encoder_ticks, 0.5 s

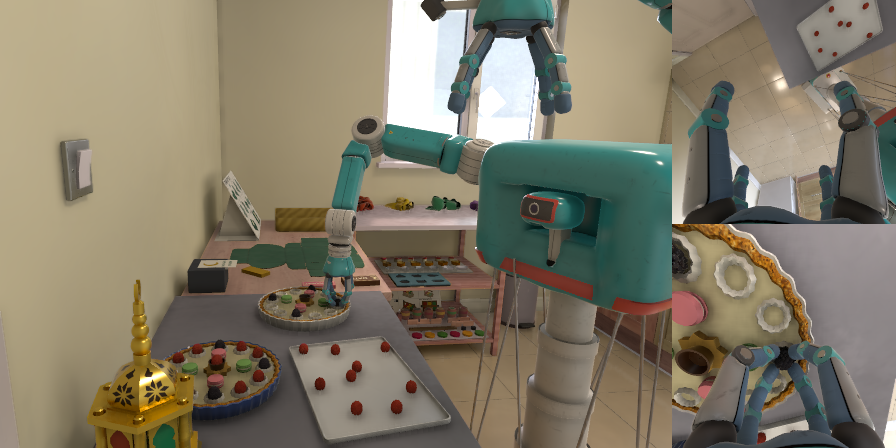R joints 88 79 -124 111 87 -42 -53, 371 -417 805, 1 0 -100, -16 99 0, 17, tips 0 -16 124, 16 0 123, 0 15 124, -17 0 124. L joints 124 43 -88 44 -62 115 -59, 523 220 1296, 0 0 -100, 0 -100 0, 126, tips 0 73 123, 73 0 123, 0 -73 123, -73 0 123. Torso joints 444. Base. Camera 952 605 1272, -47 -85 -21, -88 48 2
3044,2951,633,3312,3033,1568,1446,17,0,-16,124,16,0,123,0,15,124,-17,0,124,3463,2536,1047,2549,1340,3354,1373,126,0,73,123,73,0,123,0,-73,123,-73,0,123,444,0,0,2048

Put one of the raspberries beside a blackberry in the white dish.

3072,2968,643,3330,3051,1536,1440,35,0,-25,123,24,0,123,0,24,124,-25,0,123,3463,2536,1047,2548,1340,3354,1372,126,0,73,123,73,0,123,0,-73,123,-73,0,123,444,0,0,2048
